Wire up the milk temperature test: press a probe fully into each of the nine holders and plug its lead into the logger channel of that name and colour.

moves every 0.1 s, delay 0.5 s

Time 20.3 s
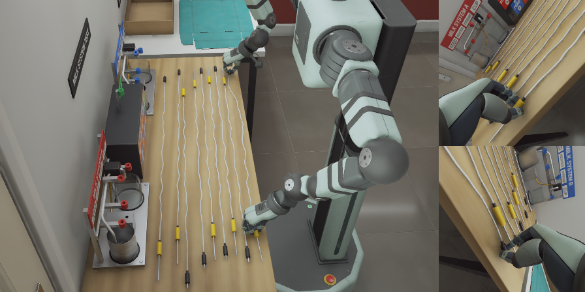C543 R511759634497594534400500492000t516531604i514549605m505537555r492532549e516656639 L524759440501600498600499505008t513472605i519451605m504452605r491464547e578658405

hold
hold
hold
R495490498500498500500 L496488502502499502500e519500501
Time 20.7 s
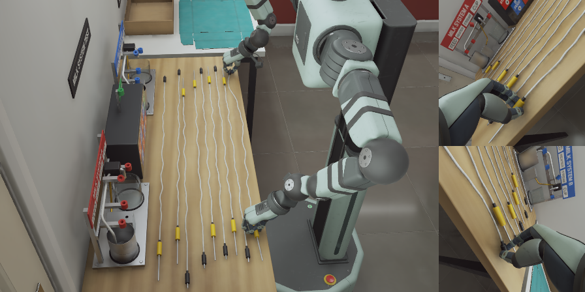C543 R511759634497594534400500492000t516531604i514549605m505537555r492532549e516657639 L524759440501600498600499505008t512472605i519451605m504452605r491464547e578658405

R490477495500496500500 L490475503504498503500e530495502
R486464493500494501500 L486462503505497504500t500484494i499507497m500507497
R484458490500492500500 L481455504506496505500
R482458483500489500500 L475453505507494508500
R482464474500487500500 L472458507507493510500
R483474466500484500500 L468462510507492513500
R484482462500483500500 L466465511507491514500
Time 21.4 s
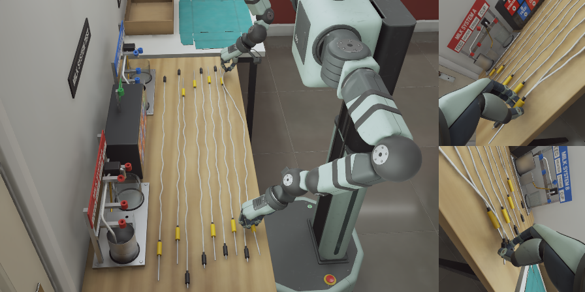C543 R508752632496594534401500488000t522532604i514549605m505537555r492532549e515651638 L521752441499600502600501507008t513472605i519451605m504452605r491464547e584657405

R486486460500483500500 L466467512507491515500
R486486459500483500500 L466468512507491515500
R486486459500482500500e490482460 L466469511508491515500e450479491
R486486459500482500500 L467471511509491514500e452487493
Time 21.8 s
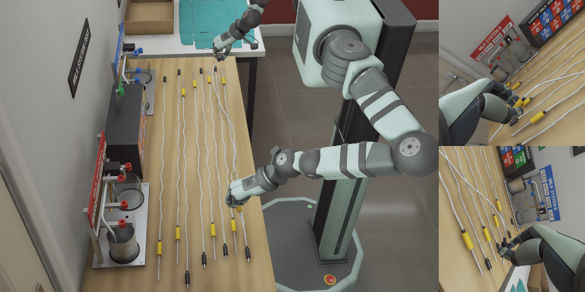C543 R500736623490594532404499470000t523533604i514549605m505537555r492532549e509633629 L509733444485598511598513517008t512471604i519451605m504452606r491464547e595656408

R486486459500482500500 L464469518513490516500
R486486460500483500500 L459467524519489519500
R485488460500483500500 L463474523522489517500
R485489459500483500500 L476485515519492512500
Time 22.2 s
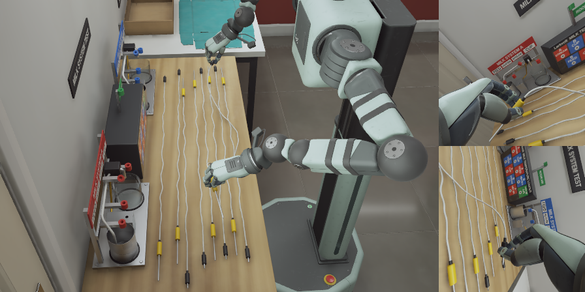C543 R493730606482594529415500447000t524533603i514549605m505537555r492532549e504624616 L493719449463591517590530532008t512471604i519451605m504451606r491464547e587657406

R486494457500483500500 L483488510516494510500
R486499456500483500500 L486490510515495510500e483520505
R484506455499484500500 L485491510515495510500e483522506
R483512456499485500500 L484492510515495509500e482523508
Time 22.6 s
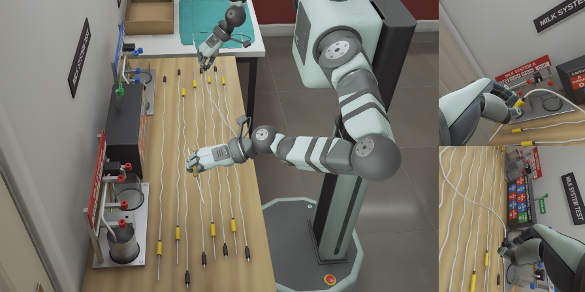C543 R487724588475594523432500426000t524533603i514549605m505537555r492532549e502615597 L480709454445579526579539547008t512471604i519451605m504451606r491464547e573655404

R484515457500485500500e496513479 L483491511515495509500e480521509
R484515457500485500500e495512492 L484491512516495509500e479521511
R484515457500486501500e494514495 L484490512516495509500e479522513
R485515457500486501500e493516495 L485491512515494509500
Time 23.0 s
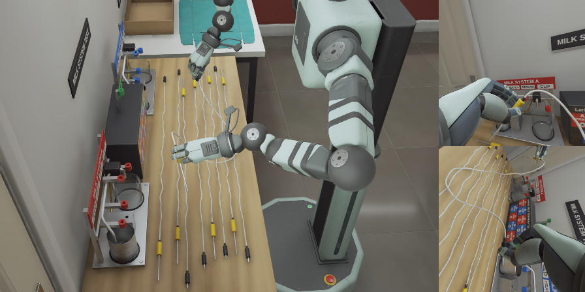C543 R479722569470594516453500412000t524533603i514549605m505537555r492532549e504611579 L472704458432563538569537563008t512471604i519451605m504451606r491464547e564663406

R485515457500486500500e492520495 L485491511515494509500
R483517459500486500500e491525493 L483492511515495509500
R482522462500488500500e489532497 L479494512515495509500e480525522
R481526467500490500500e489538497 L476498513515494509500
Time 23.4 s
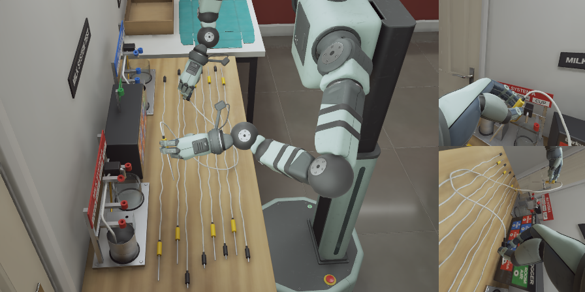C543 R472729549467594509474500403000t524533603i514549605m505537555r492532549e502616570 L464700463422543545559529576008t512471604i519451605m504451606r491464547e556673410

R482526475499493500500 L473504513513494508500
R485524481499495501500 L471507512509495507500
R490518487500497501500 L477507508506497505500
R495511492500498501500 L486506505504498503500
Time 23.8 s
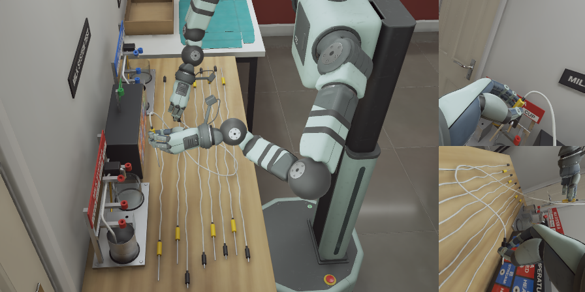C543 R465737530466594502495500400000t524533603i514549605m505537555r492532549e499624567 L456695467414521546550517585008t512471604i519451605m504451606r491464547e547682416

R499505496 L494502503
R500501499 L499500502
hold
hold
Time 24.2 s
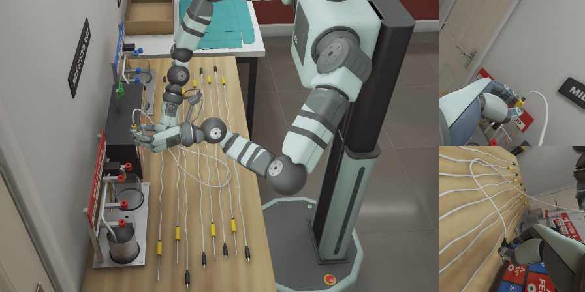C543 R457748519466594498505500400000t524533603i514549605m505537555r492532549e496640565 L443697472409504541541507591008t512471604i519451605m504451606r491464547e538692428

hold
Lt501485495m500509496
hold
R501499502 L502498502
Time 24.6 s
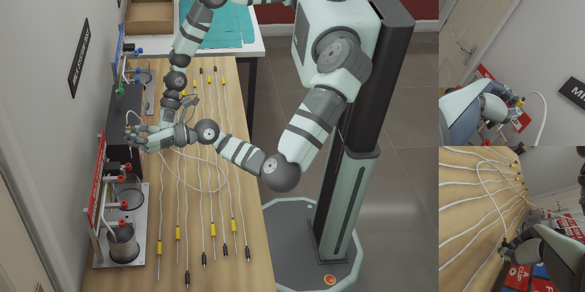C543 R456751517466594498506500400000t524533603i514549605m505537555r492532549e495644564 L440698473408501540540505591008t512471604i519451605m504451606r491464547e535694432

hold
R501499502
L501499502
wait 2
Rt493505498i501495498m500500505r500501503
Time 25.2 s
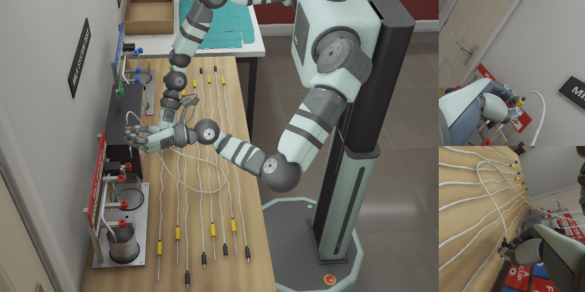C543 R456751517466594498506500400000t524533603i514549605m505537555r492532549e495645564 L440698473408502540540506591008t512472604i519451605m505451606r491464547e535694432

Rt489503500i500496499m500500507r500502506
Rt491507498i501492497m500500503r500502502
Rt496508497m500500498r500501499
Rt502510496m500500497
Rm500500497r500500498
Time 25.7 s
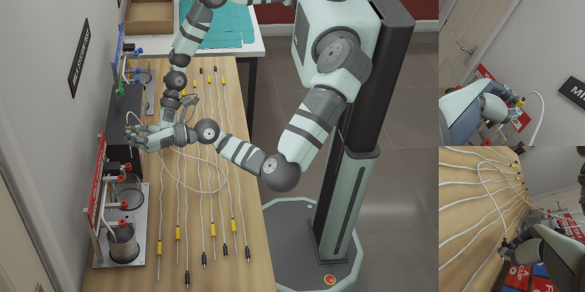C543 R456751518466594498506500400000t524533603i514549605m505537555r492532549e495644564 L440698473408502540540506591008t512472604i519451605m505451606r491464547e535694432

Ri501492498m500500497r500500498
hold
Rt501509497m500500498r500500498
Rm500500498r500501498
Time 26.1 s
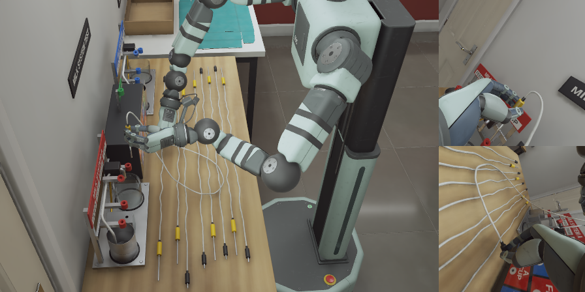C543 R456751518466594498506500400000t515531604i513550605m506537558r492534552e495644564 L440698473408502540540506591008t512472604i519451605m505451606r491464547e535694432

hold
hold
Ri501491497m500501499r499501499
hold
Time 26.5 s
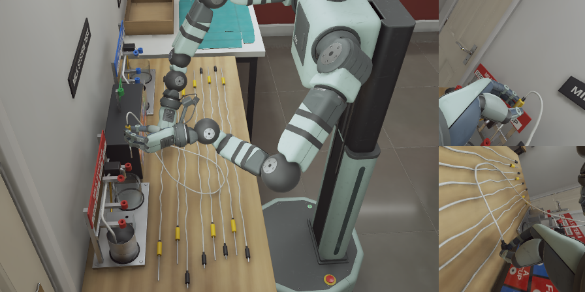C543 R456751518466594498506500400000t517532604i513551606m506537555r492534550e495644564 L440698473408502540540505591008t512472604i519451605m505451606r491464547e535694432

hold
Rr500498501
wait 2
Rr500498501
hold
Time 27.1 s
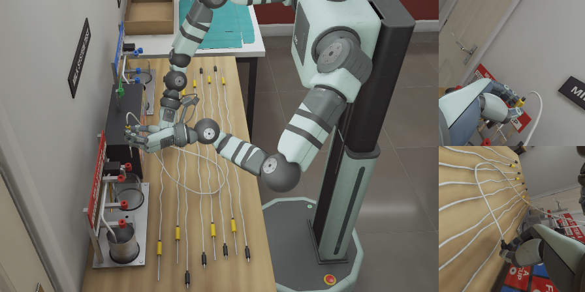C543 R456751518466594498506500400000t518532604i513550605m506538553r491534548e495644564 L440698473408502540540505591008t512472604i519451605m505451606r491464547e535694432

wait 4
L497506499500500499500
L492513497
L492513498
L495509500
L497506500
L498506500
L500505501
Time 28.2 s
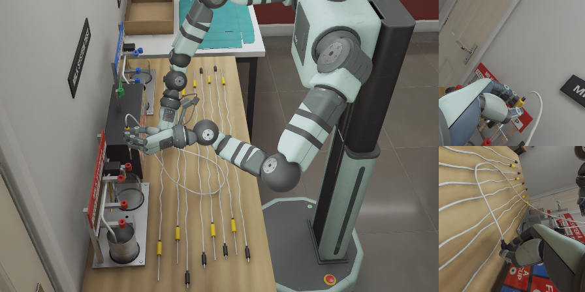C543 R456751518466594498506500400000t518532604i513550605m506538553r491532549e495644564 L439700472408502540540505591008t512472604i519451605m505451606r491464547e535694432

L501504501
hold
hold
hold
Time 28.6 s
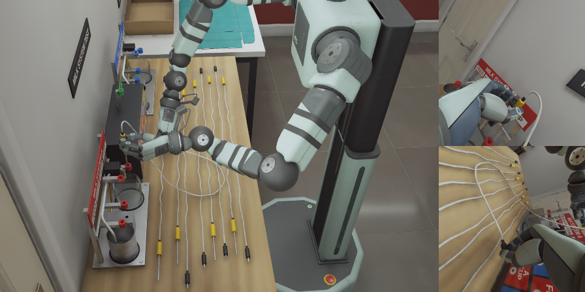C543 R456751518466594498506500400000t518532604i513550605m506538553r491532549e495644564 L436705471408502540540505591008t512472604i519451605m505451606r491464547e534695433

L502506502
L502513502e503508507
L502516501
L502515501
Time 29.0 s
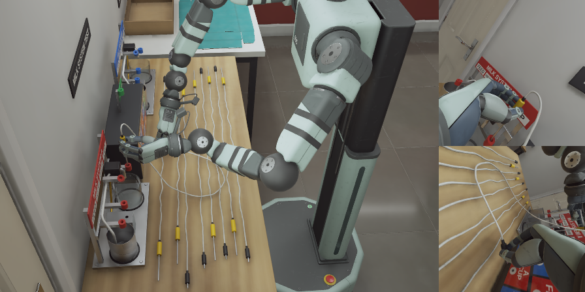C543 R456751518466594498506500400000t518532604i513550605m506538553r491532549e495644564 L436706471408502540540505591008t512472604i519451605m505452606r491464547e534695434

L502511501
L502507502
L501503501
L501502501500500499500
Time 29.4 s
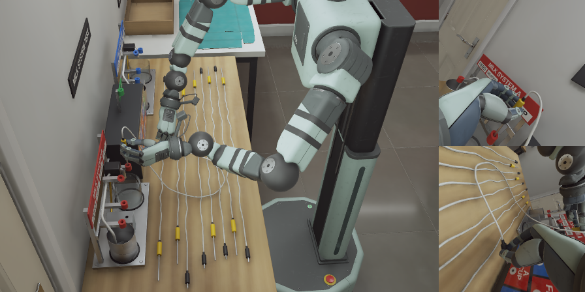C543 R456751518466594498506500400000t518532604i513550605m506538553r491532549e495644564 L436710472408502540540505591008t512472604i519451605m505452606r491464547e535697435

hold
hold
L501499501t500489496i500505498m500507496
L501497501t500496499i500502500m500502499
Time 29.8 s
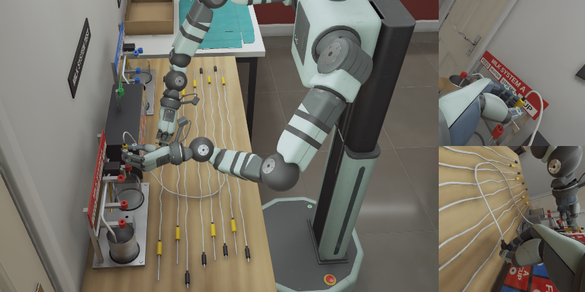C543 R456751518466594498506500400000t518532604i513550605m506538553r491532549e495644564 L436714472408502540540505591008t512472605i519451605m505452606r491464547e536699437

Lt500501500i500499500m500499500
hold
Li499499500m500499500
L502497501t500501500i500499500m500499500
L501496502t500503500i500497500m500497500
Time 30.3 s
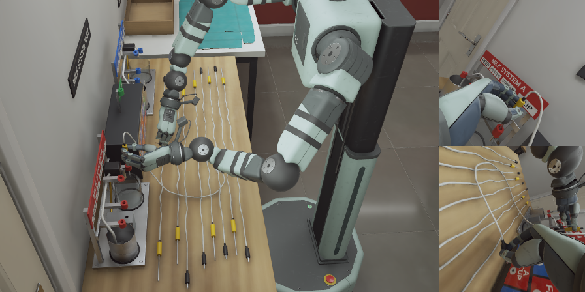C543 R456751518466594498506500400000t518532604i513550605m506538553r491532549e495645564 L436714471408503540540504591008t512472605i520451605m505452606r491464547e536699437

L500495502t500505500i500496500m500496500
L500495502t500503500m500496500r500501501
L501496501t500501500m500497500r500501504
Lr500502505
Li501500500m500499499r500502506
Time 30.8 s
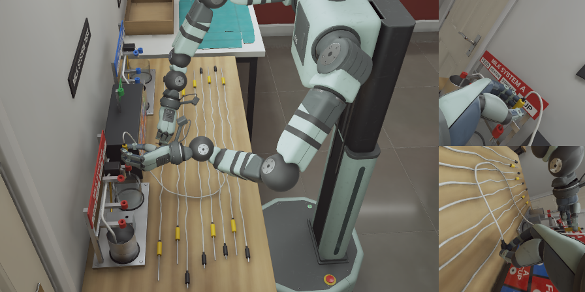C543 R456751518466594498506500400000t518532604i513550605m506538553r491532549e495644564 L436714471408503540540504591012t512474605i519449605m505450606r491464547e536699436

Lr500501504
Lr500500503
Lt500497500i500502500m500502500r500500502
Lt500494500i500505500m500504500
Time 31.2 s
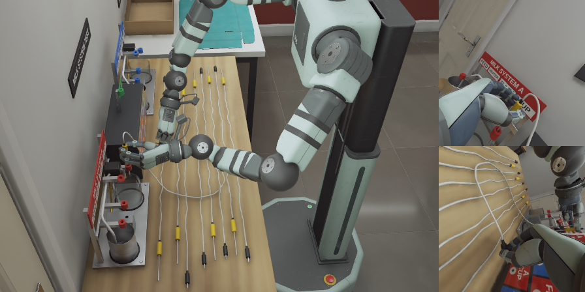C543 R456751518466594498506500400000t518532604i513550605m506538553r491532549e495644564 L436712472408503540540504591019t512477605i519445605m505445606r491464548e535698436

Lt500494500m500504500
Lt500494500i500505500m500505500
Lt500498500i500505500m500505500
Lt500499499i500501499m500505500
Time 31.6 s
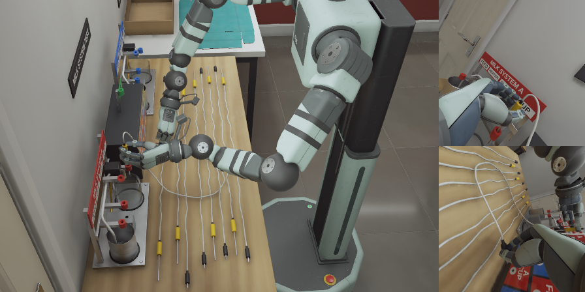C543 R456751518466594498506500400000t518532604i513550605m506538553r491532549e495644564 L436712472408503540540504591020t512477605i520445605m505445605r491466554e535698436

Lt501489496i499505498m500503498
Lt504471487i497512495m500510494r500500498
Lt506458475i496520491m499517489
Lt507457472i495522489m498520488r500500497
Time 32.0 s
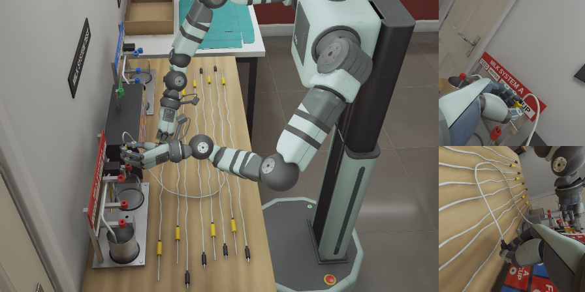C543 R456751518466594498506500400000t518532604i513550605m506538553r491532549e495644564 L436712472408503540540504591011t512472605i520449606m505449605r491466555e535698436

Lt507459472i496523488
Lt508460473m498521487r500500498
L501499501r500500498
Lr500500498
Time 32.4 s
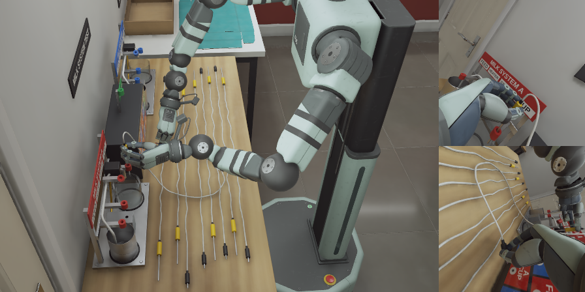C543 R456751518466594498506500400000t518532604i513550605m506538553r491532549e495644564 L436712472408503540540504591008t512471604i520451605m505451605r491466555e535698436

hold
Lr500499498
L501501501
L502503502
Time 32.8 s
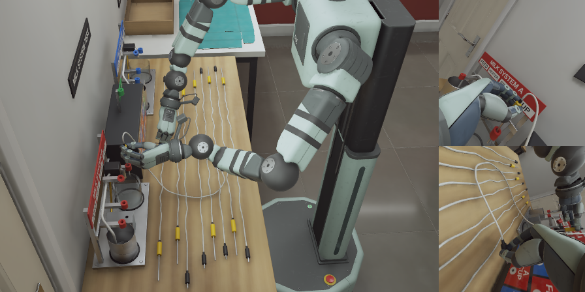C543 R456751518466594498506500400000t518532604i513550605m506538553r491532549e495644564 L436712472408503540540504591006t512469604i520451605m506450605r491466552e535698436

L502505502r500499498
L502508502
L501512501
L501515501
L501515501
L502515502
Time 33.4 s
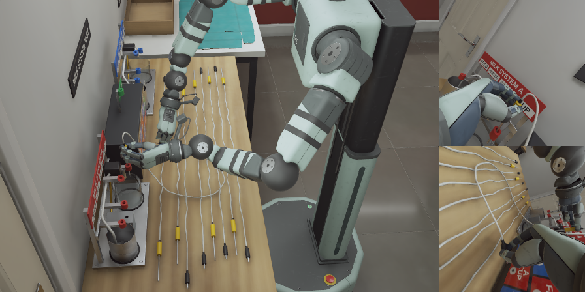C543 R456751518466594498506500400000t518532604i513550605m506538553r491532549e495644564 L436712472408502540540505592006t512469604i520451605m506450605r491465549e535698436

L502513502
L502512502
L502511502
L502510502
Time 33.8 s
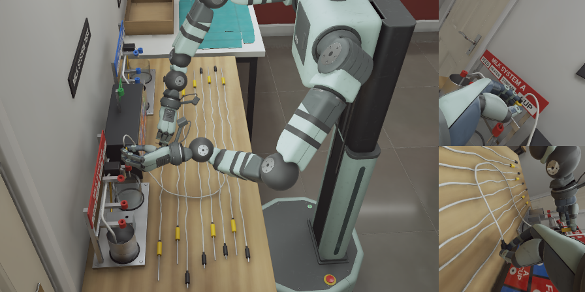C543 R456751518466594498506500400000t518532604i513550605m506538553r491532549e495645564 L436716472408502540540505592006t513469604i520451605m506450605r491464547e535699438

L502507502
hold
L502504502500500499500
hold
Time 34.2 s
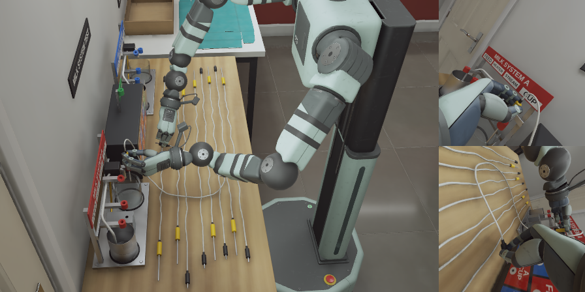C543 R456751518466594498506500400000t518532604i513550605m506538553r491532549e495645564 L436720472408502540540505592006t513469604i520451605m506450605r491464547e535701440

R501498501 Lt505468482i497518492m498517490r500499500
R504493501500503500500 L502502502t501488496i499506498m499506497r500499500
R507487501500507500500 L502500502t500501500i501500500m500499500r500501500
R510481501500510500500e503477502 Li501500500r500501500
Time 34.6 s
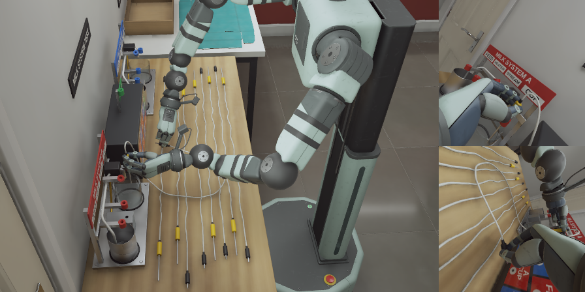C543 R456751518466594498506500400000t518532604i513550605m506538553r491532549e495645564 L436722472408502540540505592006t513469604i520451605m506450605r491464547e535702440

R512477502500513500500e503473507 L503499501t500501500
R513476506500514500500 L509496499497502498500i499500499m500500499
R512477510499513500500 L516494496493504495500t500502499i500498499m500498499
R511480514499513500500 L523491493490506493500t500507500i500494499m500494500r500501502e516484469
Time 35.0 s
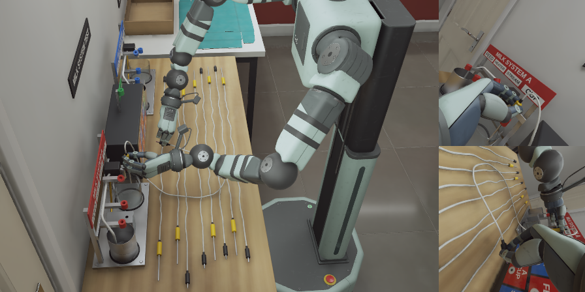C543 R457749518466594499503500400000t518532604i513550605m506538553r491532549e495643564 L436722472408502540540504592008t513469604i519449606m506449605r491464547e535702440

R509482518500514500500 L527490492488508491500i500495500m500495500r500501504e519479466
R508483521500514500500 L526491491487509491500i500497500m499498500r500500505
R508484523500514500500 L522493490487509491500t500502500m499500500r500501505
R507484524500514500500 L520495490487508491500r500500504
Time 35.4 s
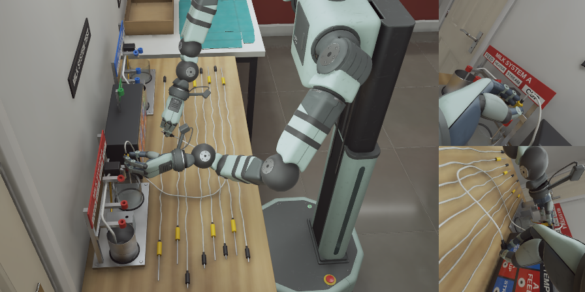C543 R461739520466594506484500401000t518532604i513550605m506538553r491532549e497631565 L438721472409506542542506591010t513471604i520448606m506448605r491465547e536701438

R507484524500514500500 L520496490487508491500r500501503
R508484524500513500500 L520497489487509491500
R508484524500513500500 L520497489487509491500
R507485524500514500500 L520496490487509490500
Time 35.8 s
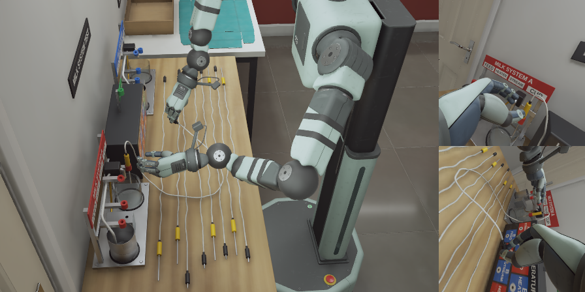C543 R465732527468594512465500406000t518532604i513550605m506538553r491532549e500621567 L449719468416525549553516583021t513477604i520443605m506443605r491466551e544692424

R506486524500514500500 L520496491487509490500
R504489524500514500500 L519497490487508491500
R501493525500514500500 L519497490487508491500
R498498524500514500500 L519497490487509490500
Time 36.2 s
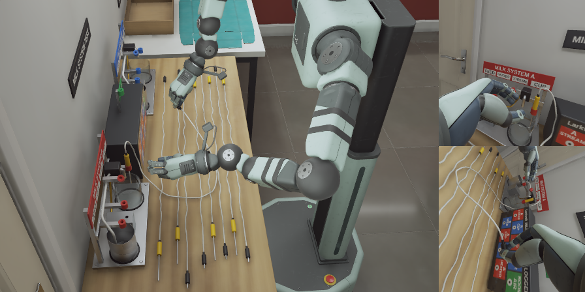C543 R468725538471594518447500416000t518532604i513550605m506538553r491532549e504613570 L458718463428546551566523572021t513478604i520443605m505444605r491467555e551679414

R494503524500513501500 L519498490487509490500
R492508523500513501500 L520499491487508491500
R490510523500514500500 L521501491487508491500
R489511523500514500500 L522506490487508490500
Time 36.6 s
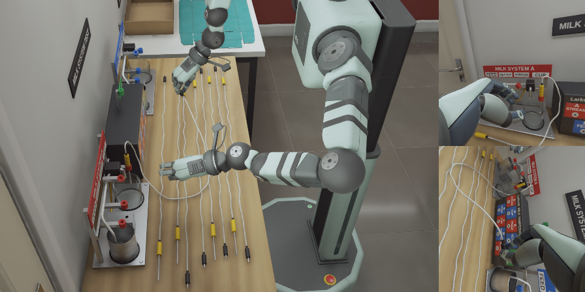C543 R470720548476594524430500429000t518532604i513550605m506538553r491532549e508606572 L467718458442565548577525559021t513478604i520443605m505444605r491467555e560667407

R489511523500514500500 L524511489487509490500
R490511524500513500500 L526515489487509491500
R489510524500513501500 L528519489487508491500
R489511524500514501500 L529521490487508490500
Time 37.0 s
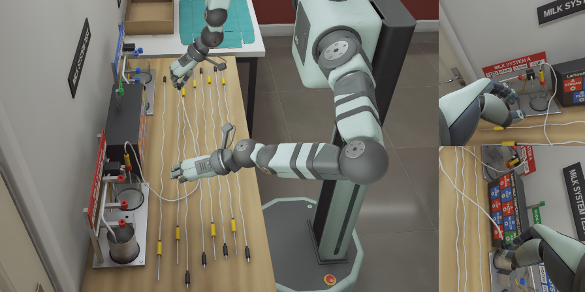C543 R467722558480594528417499444000t518532604i513550605m506538553r491532549e508607572 L476718453458581540587524544021t513478604i520443605m505444605r491467555e568657405

R490512524499514500500 L528521490487508490500
R490515525499513500500e491518502 L528522490487508491500
R491518526500513500500e491520500 L528523491488508491500
R494519523500511501500 L527523494489507492500
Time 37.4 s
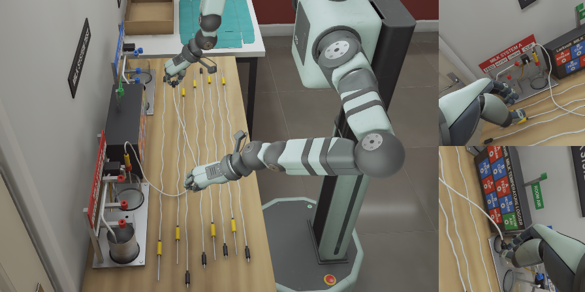C543 R462727568487594532407500462000t518532604i513550605m506538553r491532549e504612573 L487724447474593528594518528021t513478604i520443605m505444605r491467555e575652404

R497518520500508501500 L524521497490506493500
R499515514500505500500 L519517500493505495500
R500510510500503500500 L513511501495503497500
R501505505 L507506501
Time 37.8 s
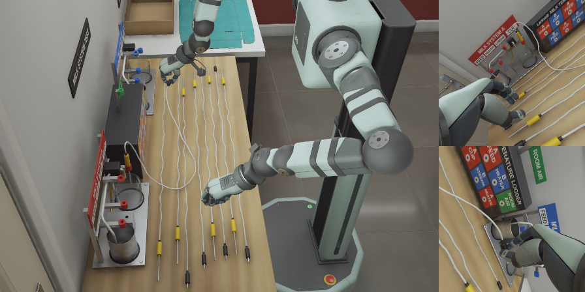C543 R457733578493594533402500482000t518532604i513550605m506538553r491532549e500618574 L499734442491599511599508514021t513478604i520443605m505444605r491467555e578651404

L503502501499500499500
hold
hold
hold
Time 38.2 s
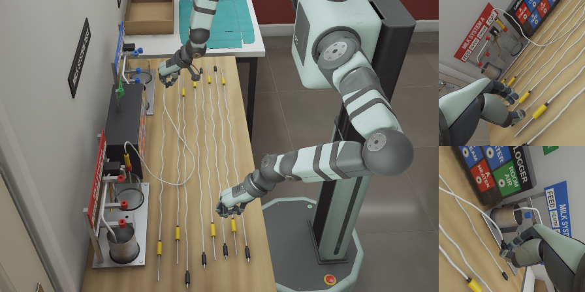C543 R456740585497594534400499493000t518532604i513550605m506538553r491532549e497626576 L508742440500600499600500505021t513478604i520443605m505444605r491467555e579651404

R501512502
R501525502
R501531501
R500530500
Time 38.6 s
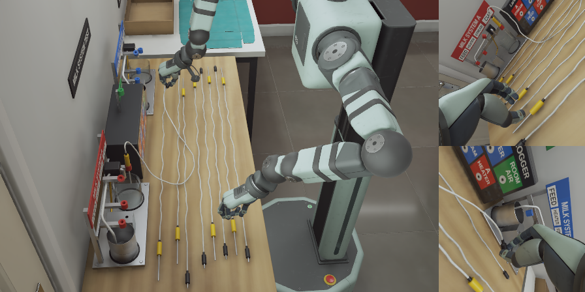C543 R456741586497594534400499493000t518532604i513550605m506538553r491532549e496628576 L509743440502600497600499505021t513478604i520443605m505444605r491467555e578652404

R501523501
R501514501
R501506501
hold
